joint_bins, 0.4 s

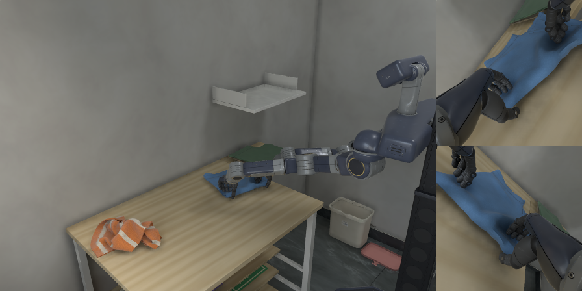R joints -9 54 -54 58 3 -70 60, 630 61 819, 13 -1 -99, 99 -5 13, 43, tips 15 18 124, 21 76 125, 4 75 125, -12 76 122, -28 78 109. L joints -12 68 80 49 -23 -69 -79, 689 238 819, 11 -7 -99, -85 52 -13, 42, tips 15 -18 124, 21 -76 125, 4 -75 125, -13 -76 122, -27 -78 109. Torso joints 537. Base. Camera -325 1406 1735, 63 -67 -39, -74 -67 -3

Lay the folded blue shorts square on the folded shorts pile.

128 129 128 126 128 129 128 84 128 134 128 128 125 128 128 123 128 128 122 128 127 122 128 129 128 127 125 128 130 129 81 128 122 128 128 134 128 128 133 128 128 134 128 128 134 128 128 128 128 128
